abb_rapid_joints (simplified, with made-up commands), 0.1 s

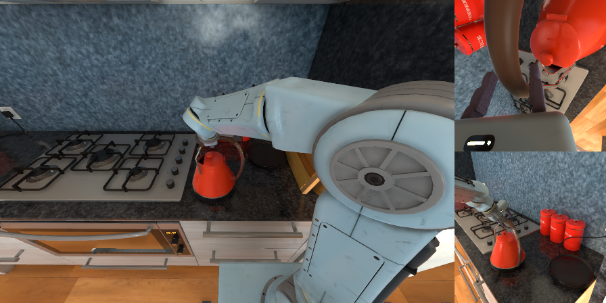R joints -27 6 12 108 -44 52 -56, 467 244 1145, 53 0 -85, -84 -17 -52, 50. Torso joints 490. Camera 24 185 1487, 76 0 -65, 0 -100 0
MoveAbsJ [-27.4,5.8,12.3,107.8,-44.2,52.5,-56.3], v10, fine, tool0;
g_MoveTo 50.0;
Set_torso [490.2];

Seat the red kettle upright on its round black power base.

g_MoveTo 10.0;
